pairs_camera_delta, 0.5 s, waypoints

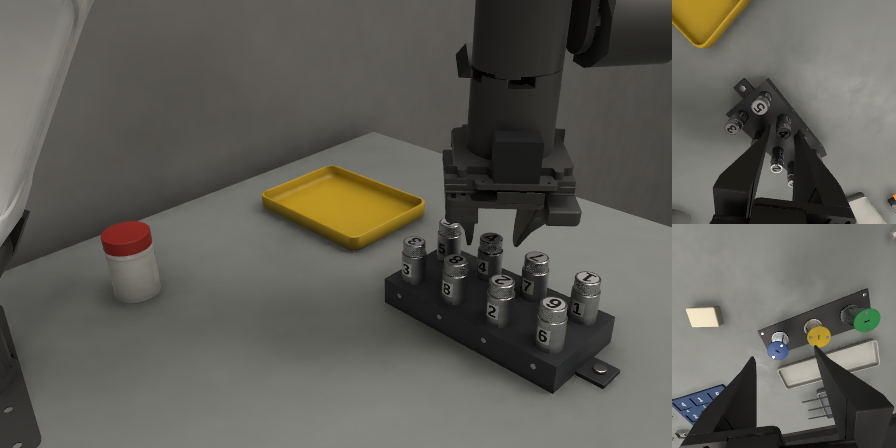R 321 140 136, 2 91 41, -53 -34 78, 75. L 125 5 538, 3 88 48, 99 3 -12, 34. Camera 328, -4 -88 -47

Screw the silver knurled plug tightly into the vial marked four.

R: position x=+0 y=+0 z=+0 rotation rx=+0.0 ry=+0.0 rz=-0.1 | L: position x=-2 y=-2 z=-5 rotation rx=-1.4 ry=-27.2 rz=-17.1
